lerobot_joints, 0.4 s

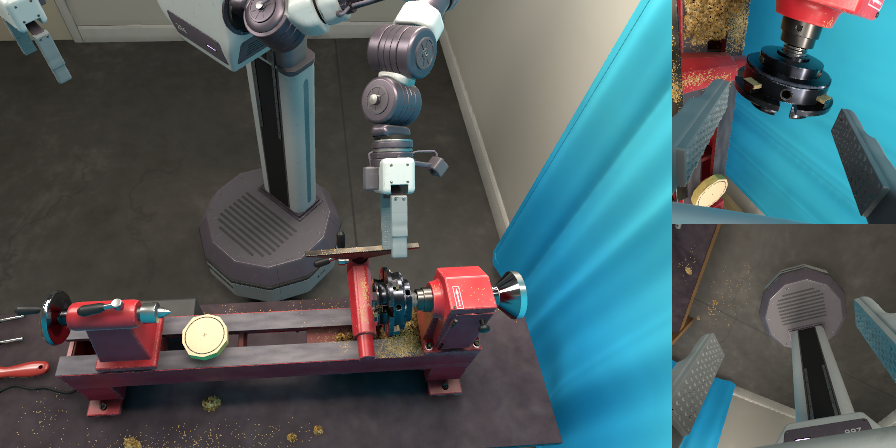R joints 141 2 -106 84 -84 52 168, 445 9 432, 0 0 -100, 0 -100 0, 104. L joints 52 135 -60 124 -40 -16 46, 284 680 337, 55 54 -63, 45 45 78, 80. Torso joints 686. Camera 654 859 987, -44 -35 -83, -66 75 3
{"right_j1.pos": 140.8, "right_j2.pos": 1.5, "right_j3.pos": -105.6, "right_j4.pos": 83.6, "right_j5.pos": -84.0, "right_j6.pos": 51.9, "right_j7.pos": 167.5, "right_grip.pos": 100, "left_j1.pos": 51.7, "left_j2.pos": 134.8, "left_j3.pos": -60.1, "left_j4.pos": 124.5, "left_j5.pos": -39.6, "left_j6.pos": -15.7, "left_j7.pos": 46.2, "left_grip.pos": 77, "t1.pos": 685.5}

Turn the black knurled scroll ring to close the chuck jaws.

{"right_j1.pos": 140.7, "right_j2.pos": 1.6, "right_j3.pos": -105.8, "right_j4.pos": 83.5, "right_j5.pos": -84.0, "right_j6.pos": 51.9, "right_j7.pos": 167.4, "right_grip.pos": 100, "left_j1.pos": 64.2, "left_j2.pos": 136.1, "left_j3.pos": -75.0, "left_j4.pos": 126.2, "left_j5.pos": -27.8, "left_j6.pos": -25.3, "left_j7.pos": 33.2, "left_grip.pos": 77, "t1.pos": 685.6}
